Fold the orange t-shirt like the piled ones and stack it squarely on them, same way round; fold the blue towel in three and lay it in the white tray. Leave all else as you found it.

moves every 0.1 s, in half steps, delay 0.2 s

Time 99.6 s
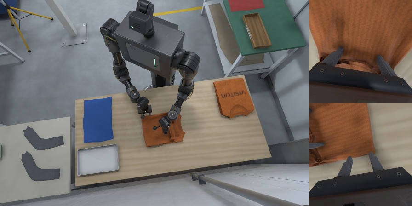C571 R469879350505598480401502486049e423817424 L508891325500600500486500599100e549819388

L516500502
L520500503
L525500503
L529500504
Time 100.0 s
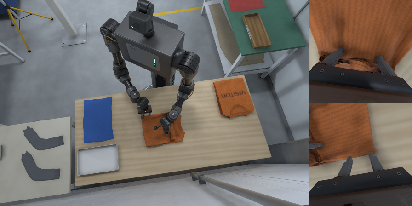C571 R469879350505598480401502486049e423817424 L510891325500600500486500599100e550819389

L530500506
L532500505
L532500505
L532500505
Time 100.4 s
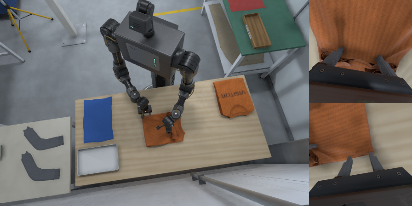C571 R469879350505598480401502486049e423817424 L516891326500600500486500599100e551819392

L530500506
L530500506
L532500505
L532502505
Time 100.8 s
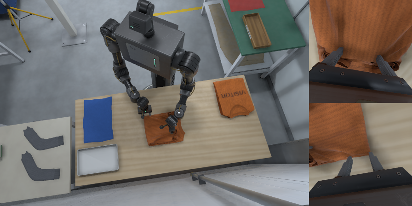C571 R469879350505598480401502486049e423817424 L522891327500600500486500599100e552819395

L532502505
L532502505
L531500503
L529500504
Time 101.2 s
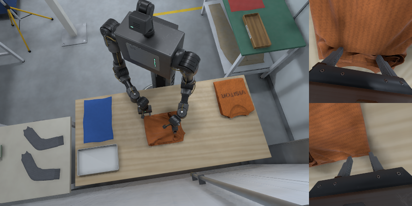C571 R469879350505598480401502486049e423817424 L528891328500600500486500599100e552818398

L529500504
L530502506
L527502504
L523502504
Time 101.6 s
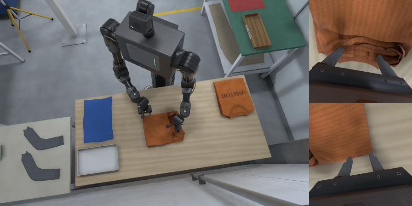C571 R469879350505598480401502486049e423817424 L534891329500600500486500599100e552818400

L519500504
L516500502
L511500500
L506500500
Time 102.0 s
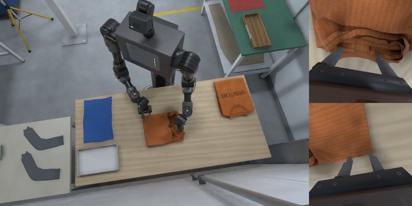C571 R469879350505598480401502486049e423817424 L539891329500600500486500599100e553818401

hold
hold
hold
L500498500
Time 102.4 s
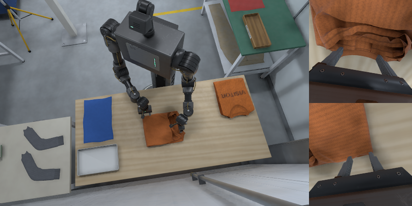C571 R469879350505598480401502486049e423817424 L540891329500600500486500599100e553818401

L500494500500502500497
L500490500501506497500
R497500499499500498500 L499486498501508497495
L499480496500510496500
R497498499501500497500 L497474497500514496495
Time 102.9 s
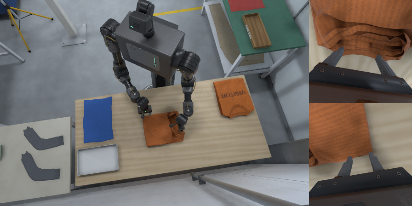C571 R469879350505598480401502486049e423817424 L540890329501600500489500599095e552818401

R497498499500500496500 L493470494500518496500
R497498497500500496500 L490470491500520496495
R496498500500500496500 L487470488500524494500
R495498498500500496500 L484474487500528494496
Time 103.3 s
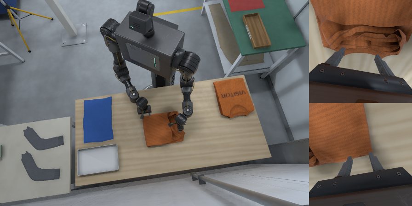C571 R469879350508598480401505485049e424818425 L539884328504600500500500600085e548818400

R495498498500500496500 L478480483502532493500
R497498497 L471486479502534493496
R497498497501500497500e502500499 L458488473503536492500
R497498497500498496500e504500499 L448490471503536492496
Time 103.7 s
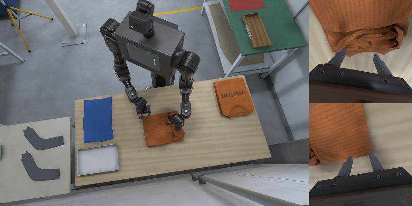C571 R468879349510597480401507485049e425818426 L534880325509600499521499598077e548819396

R495498498500498496500 L438490466503538492500
R495498498500500496500 L433492464503538492496
R497498497501500497500 L427492461504538494500
R497498497501500497500 L429494461505538496496
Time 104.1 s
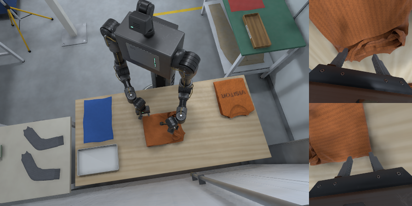C571 R467878349513597481402510485049e426818427 L523878319514599498545495589069e546820385

R497498497503500497500 L429496461505538496500
R497498497503500497500 L430498463503538497497
R497498497503500497500 L433498466504536499500
R495498498504500499500 L436498467506534500497
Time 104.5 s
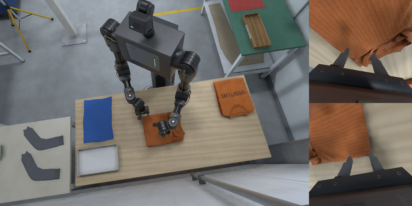C571 R466878348515597482402512485049e428818427 L509877311517599497566491574062e540819372

R496498500504498499500 L438498466506534500500
R497498499506498498500 L438500468506534500497
R497498499506500498500 L438500468508534499500
R497498497506500498500 L438498468508532499497
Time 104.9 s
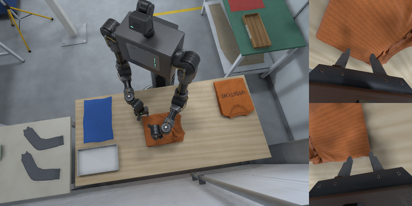C571 R465878348517597485402514484049e431818426 L496877304517599497582488556056e533816359

R495498498506500498500 L438498468509530501500
R495498498506500498500 L444498470509528501500
Re502496489 L464498479504520500500
hold
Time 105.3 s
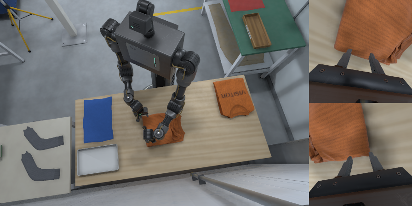C571 R465877347518598489403517485049e434817424 L485877298517599500592484536053e525810347

R500500500501500502500e483498485 L496500500500502500500
R501500502503498501500e491496482 L482500492503508501497
R497498499504498500500e497496480 L466500483504516500500
R497500499504500499500e497496482 L472500483504514500500
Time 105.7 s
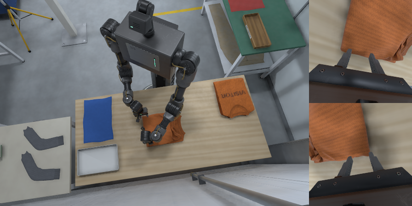C571 R465877347518598490402516485049e432817422 L482877297517599500594484531050e523808343

R499500498e489496483
Re485496484 L496500500
R500498500502500499500 L488498496502506499500
L477498490504512500500
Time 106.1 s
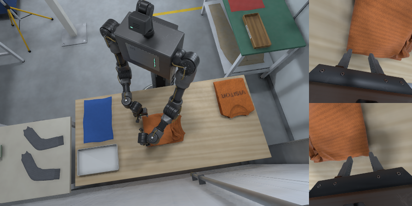C571 R464877347518598491403517485049e431816418 L478877294517599501596483525050e521806339

R499500498502500499500e498496488 L479498489
R499500498e487494483 L489500494
Re482494481 L497500499500502500497
R499500503502500499500 L492500497500506500497
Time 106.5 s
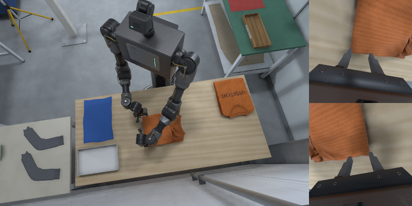C571 R464877347518598492403517485049e430815416 L474877293517599502597483519050e518803336

L487498494502508499500
R500498500502500499500 L486498492502506499500
R499500498 L490500495503504501500
hold
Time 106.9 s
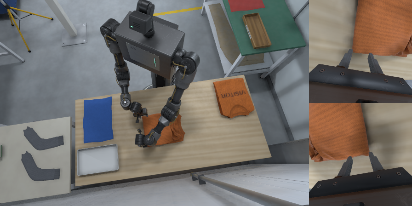C571 R464877347519598493403517485049e429815415 L473877292518598502597482515047e516801333

R500500500 L498500501
hold
hold
hold
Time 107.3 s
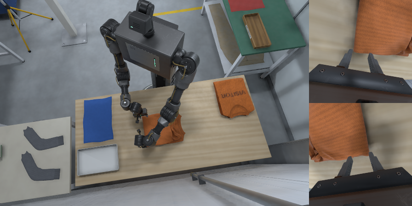C571 R464877347519598493403518485049e429815414 L472877292517599503598483514047e515800333

R500504500 L499506498
R500518500e499516496 L500518500e500514494
R500532500e501534497 L502532499e500532496
R500540500e504542499 L502538499e500542500
R500532500e504534499 L499532498e500534500
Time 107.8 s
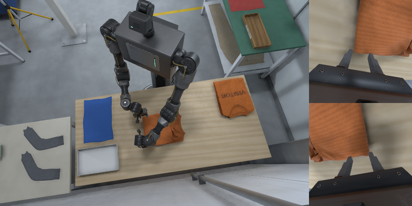C571 R464879347519598493403518485049e428818414 L472879292517599503598483514047e515803332

Re502518499
hold
hold
hold
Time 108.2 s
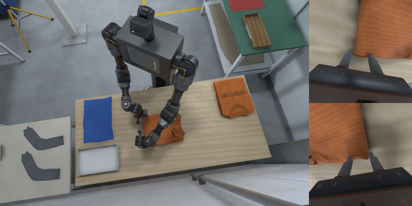C571 R464884347519598494403518485049e429822414 L472885291517599503598483514047e515807332

hold
hold
R499504498 L501504502
R497508497 L501508504
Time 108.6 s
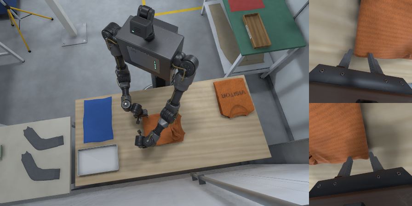C571 R464884347519598494403518485049e429822414 L472884291517599503598483514047e515807332

R494510496 L504510505
R494510496 L504510505
R494510496 L502512506
R494510496 L501512504
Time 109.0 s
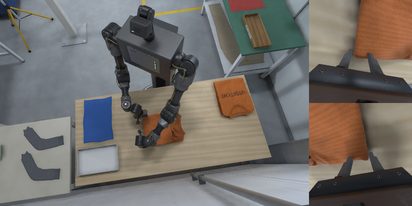C571 R463886346519598494403518485049e427822413 L472886292517599503598483514047e516807332

R495512498 L501512504
R497512499 L503510501
R500512500 L500512500
R500512500 L500512500
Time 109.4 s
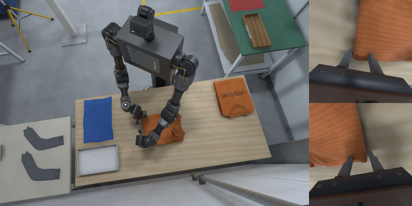C571 R462888345519598494403518485049e425822413 L473888293517599503598483514047e516807332

R500512500 L500512500
R500512500 L500512500
R500512500 L500512500
R500512500 L500512500
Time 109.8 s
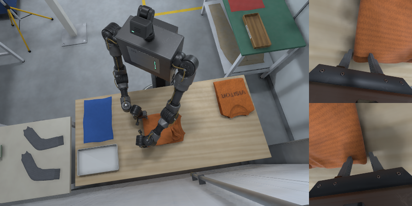C571 R462891345519598494403518485049e424821412 L473891293517599503598483514047e516807332

R498512501 L500512500
R500512500 L500510500
R500512500 L501512502
R500512500 L500512500
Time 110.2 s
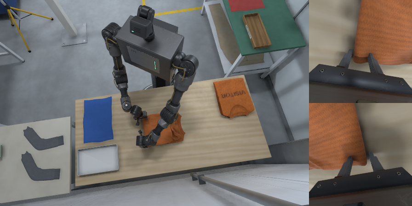C571 R462893345519598494403518486049e422821412 L473893293517599503598483514047e515806331

R500512500 L500512500
R500512500 L500512500
R500512500 L500512500
R500500500 L500498500
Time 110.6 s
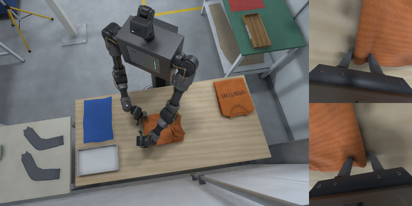C571 R462895345519598494403518485049e422821411 L473895293517599503598483514047e514806331

hold
hold
hold
hold
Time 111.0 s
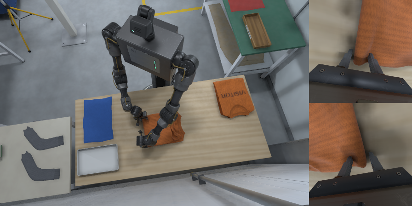C571 R462895345518598494403517485049e422821411 L473895293517599503598483514047e514806331

hold
hold
L500502500
R500502500 L500502500
